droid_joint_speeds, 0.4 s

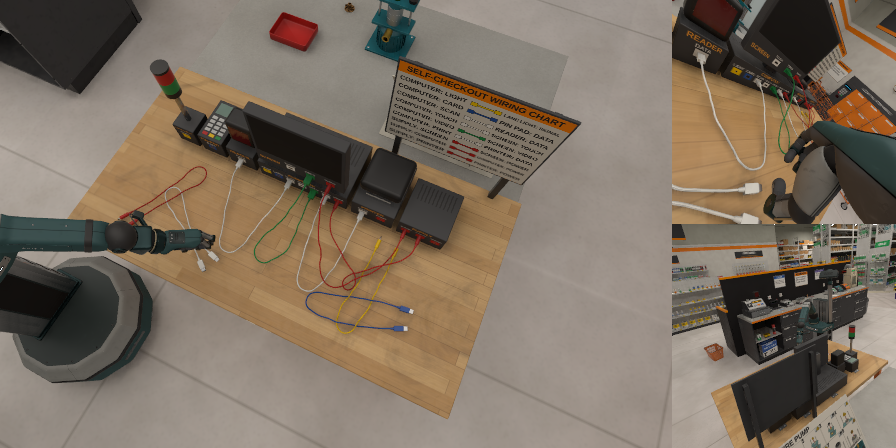R joints -34 44 74 17 -4, 658 422 940, 13 4 -99, 79 60 13, 15, tips 17 26 106, 17 68 107, 7 44 74. Torso joints 570. Base. Camera 1163 276 2088, -15 31 -94, 90 44 0

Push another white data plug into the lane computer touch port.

[0.07, 0.06, 0.08, 0.00, -0.45, 0.84, 0.000, 0.000, 0.000, 0.000, 0.000, 0.000, 0.000, 0.000, 0.000, 0.000, 0.000, 0.000, 0.000]
